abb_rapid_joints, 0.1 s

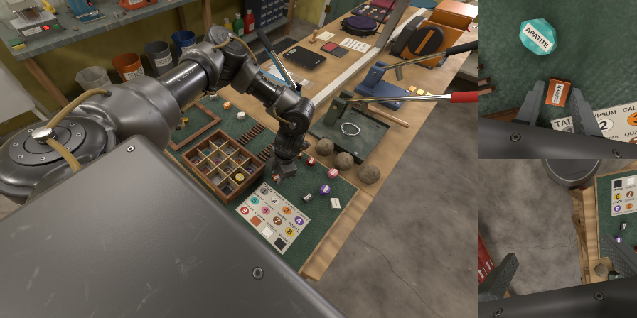R joints 131 37 -85 143 -79 42 -158, 326 -209 415, 0 0 -100, 0 100 0, 110. L joints 83 25 -115 98 -63 -11 -49, 479 194 28, 0 0 -100, -52 -85 0, 35. Torso joints 877. Base. Head 42 55. Camera 104 48 681, 42 38 -82, 67 -74 0
T_ROB_R: MoveAbsJ [130.6,36.5,-85.2,142.8,-78.5,42.2,-157.7], vmax, fine, tool0;
T_ROB_R: g_MoveTo 110.0;
T_ROB_L: MoveAbsJ [82.6,24.6,-115.3,98.5,-62.7,-10.8,-48.6], vmax, fine, tool0;
T_ROB_L: g_MoveTo 34.8;
Set_torso [876.5];
Set_base [0.0,0.0,0.0];
Set_head [42.0,55.3];

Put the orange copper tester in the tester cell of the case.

T_ROB_L: g_MoveTo 30.9;
Set_base [-0.1,0.0,0.0];
